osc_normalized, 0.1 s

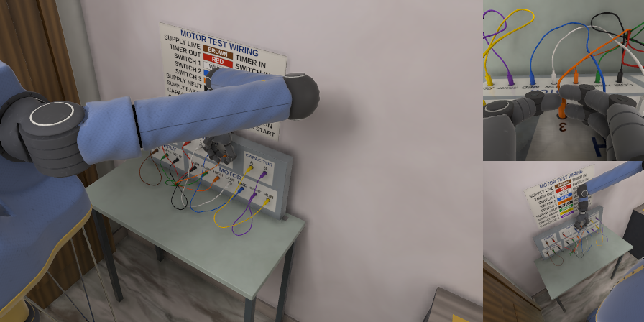R 719 -301 214, 9 -2 -100, 24 97 1, 0, tips 0 -14 159, 15 3 160, -15 12 162. Camera -417 -861 1178, 73 30 -61, 40 -91 3

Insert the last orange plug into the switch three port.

[-0.007, -0.002, -0.007, 0.000, 0.000, 0.000, 1.00, 0.000, -0.056, 0.038, 0.000, 0.064, 0.031, 0.000, 0.050, 0.031]
